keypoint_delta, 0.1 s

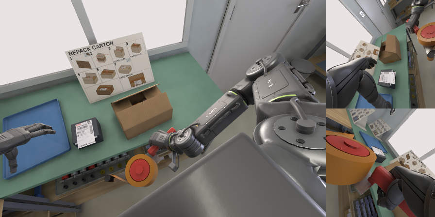R -24 614 232, -8 100 6, -87 -10 48, 0, tips 6 27 95, 16 28 86, 5 23 73, -7 21 69, -16 22 67. L -376 458 164, 1 100 1, -46 1 -89, 81, tips 13 27 94, 18 -105 94, 3 -106 95, -11 -106 92, -25 -102 74. Base. Head -32 56. Camera 1577, 0 82 57, 100 -1 0

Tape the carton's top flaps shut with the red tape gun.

R503500506498500496498500496t500501500i500499499m500499497r500499497l503499493 L503500505500500499500500499t500500500i500500500m501500500r500500500l500500500 B490509524 E501500
